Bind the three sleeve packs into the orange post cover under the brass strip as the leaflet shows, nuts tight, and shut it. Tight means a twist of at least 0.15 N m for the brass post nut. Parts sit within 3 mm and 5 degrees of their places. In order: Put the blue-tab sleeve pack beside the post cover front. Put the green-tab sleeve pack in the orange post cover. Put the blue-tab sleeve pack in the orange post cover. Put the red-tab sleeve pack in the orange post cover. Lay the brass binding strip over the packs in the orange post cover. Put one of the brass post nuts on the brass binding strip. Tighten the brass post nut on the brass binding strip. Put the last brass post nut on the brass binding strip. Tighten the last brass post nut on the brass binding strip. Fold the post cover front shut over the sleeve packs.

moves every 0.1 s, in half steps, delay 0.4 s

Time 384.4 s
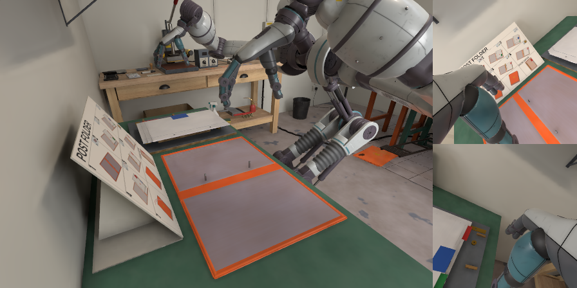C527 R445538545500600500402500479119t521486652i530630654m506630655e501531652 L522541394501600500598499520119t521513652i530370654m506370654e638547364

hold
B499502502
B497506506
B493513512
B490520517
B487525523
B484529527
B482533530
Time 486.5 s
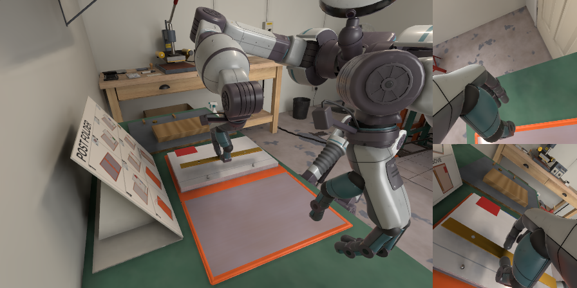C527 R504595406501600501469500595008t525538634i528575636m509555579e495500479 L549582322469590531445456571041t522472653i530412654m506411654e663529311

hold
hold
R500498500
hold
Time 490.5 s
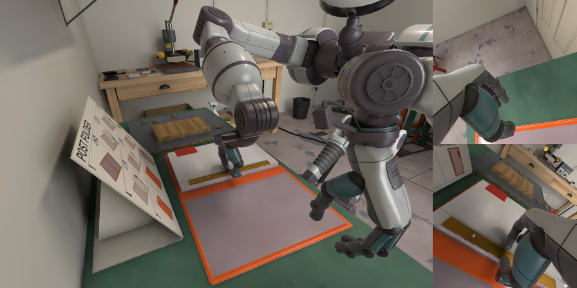C527 R508604401502600500465500593008t525537634i528576636m509555579e497501473 L549582323469590531445456571041t522472653i530412654m506411654e663529311

Rt500496500i499506500m500499507
Rt499494499i498508499m500500507
Rt499496499m500500508
Rm500500507
Rm500500506
hold
R500496500
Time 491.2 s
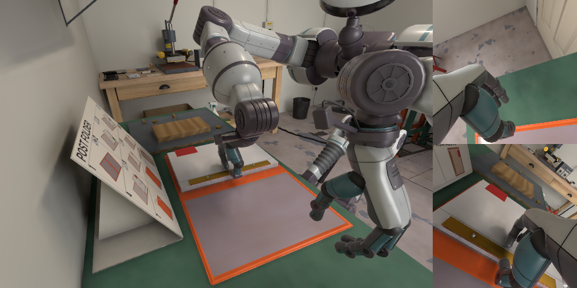C527 R508604401502600500465500594017t524532634i526583635m509555586e497501473 L549582323469590531445456571041t522472653i530412654m506411654e663529311

R497472503500498500500
R492444512500496500500
R467442542501492502500
R441458577501490502500e480464591
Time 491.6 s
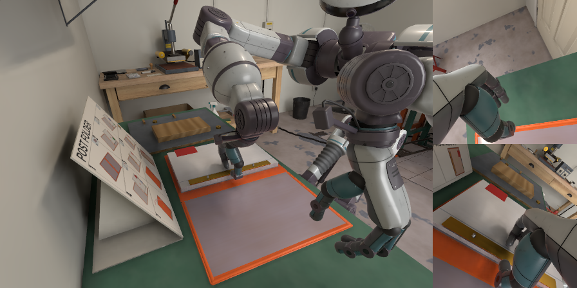C527 R508604401502600500465500594018t524531633i525585635m509555592e497501473 L549582323469590531445456571041t522472653i530412654m506411654e663529311

R422472601500488500500e476470613
R414474608500486500500e477478624
R414474608500486500500e482482630
R414476608501486502500e490484629
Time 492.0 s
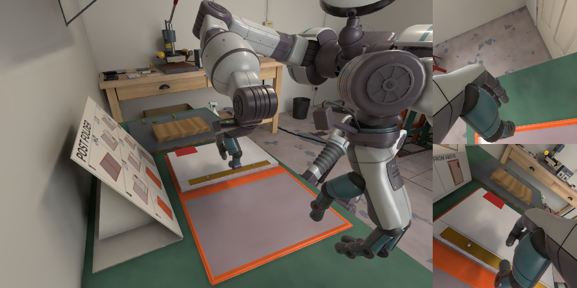C527 R503594407501600501461500592018t524531633i525585635m509555592e495494484 L549582322469590531445456571041t522472653i530412654m506411654e663529311

R414476608501486502500e497488629
R415478610501486502500e503494629
R413480611501486502500e507500629
R413486611501486502500e507524634
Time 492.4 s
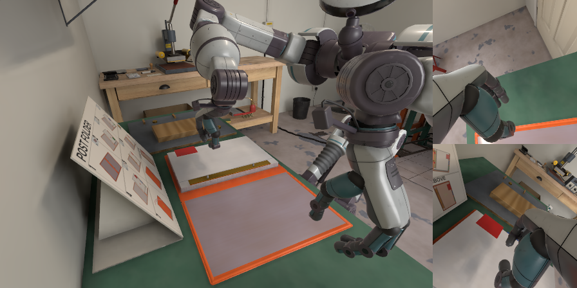C527 R485589429502600500452501588018t524531633i525585635m509555592e491490512 L549582323469590531445456571041t522472653i530412654m506411654e663529311

R413492611501486502500e503566640
R414502613501486502500e508580636
R412510614501486502500e517578626
R413512611501486504500e525566614
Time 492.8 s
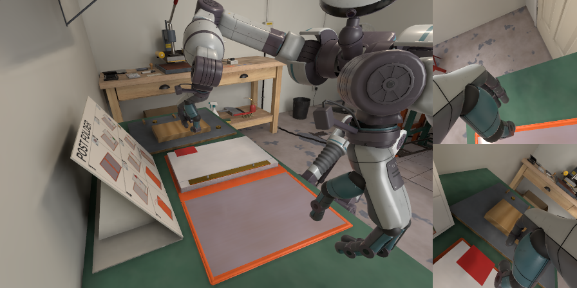C527 R467584453501600500443501582018t524531633i525585635m509555592e492491539 L549582323469590531445456571041t522472653i530412654m506411654e663529311

R413514611500486504500e531568608
R413514611500486504500e536558598
R412514614501486502500e539550588
R412514609499486503500e540550579
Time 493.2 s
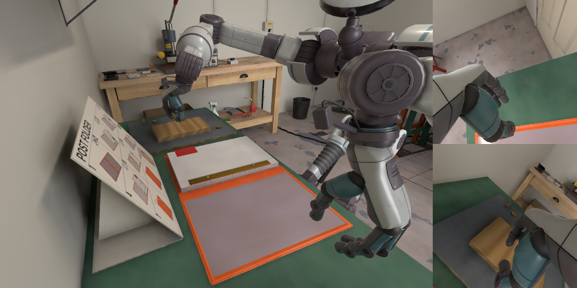C527 R449585476502600500434501575018t524531633i525585635m509555592e495507566 L549582323469590531445456571041t522472653i530412654m506411654e663529311

R419516603499486503500e538546569
R430520592500488504500
R454530560500492504500
R478542527
